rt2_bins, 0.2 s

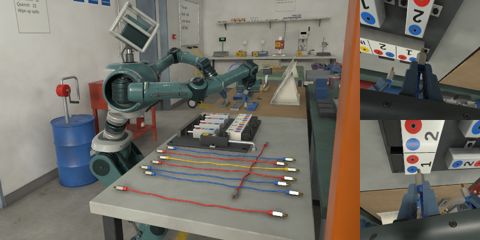R 595 117 148, 0 55 -83, -100 0 0, 11. L 490 221 151, 54 -14 -83, 26 97 1, 10. Base. Camera 400 -1465 469, -9 96 -26, 100 9 -3

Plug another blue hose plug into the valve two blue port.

0 128 120 123 129 127 126 255 130 120 123 128 128 127 255 128 128 128
